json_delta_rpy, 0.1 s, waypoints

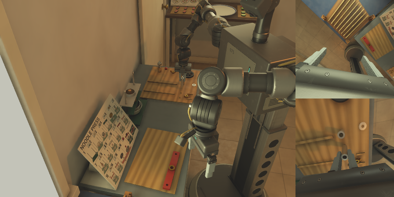R 141 -559 91, 0 0 -100, -88 48 0, 19. L 517 391 472, 0 0 -100, 0 -100 0, 110. Base. Camera 831 888 1168, -22 -76 -61, -95 31 -4

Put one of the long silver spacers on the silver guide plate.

{"right": {"position": {"x": 11.3, "y": 6.1, "z": 58.9}, "rotation": {"roll": -0.4, "pitch": 0.1, "yaw": -0.6}, "grip": 0.00}, "left": {"position": {"x": 0.0, "y": 1.5, "z": -0.7}}}
